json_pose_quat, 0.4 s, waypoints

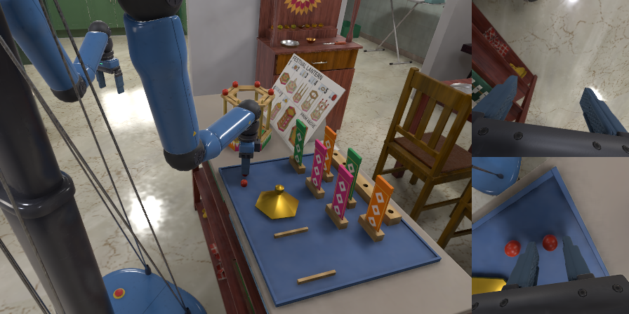R 456 -231 845, 1 1 -100, 90 43 1, 37. L 482 418 989, 0 0 -100, 0 100 0, 94. Base. Camera -376 -631 1535, 72 38 -57, 49 -87 3
{"right": {"position": [0.456, -0.231, 0.845], "rotation": [0.002, 0.535, 0.845, 0.005], "gripper": 0.037}, "left": {"position": [0.482, 0.418, 0.989], "rotation": [0.000, 0.000, -1.000, 0.000], "gripper": 0.094}, "base": [0.000, 0.000, 0.000]}

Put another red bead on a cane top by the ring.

{"right": {"position": [0.455, -0.231, 0.823], "rotation": [-0.001, 0.535, 0.845, 0.001]}}
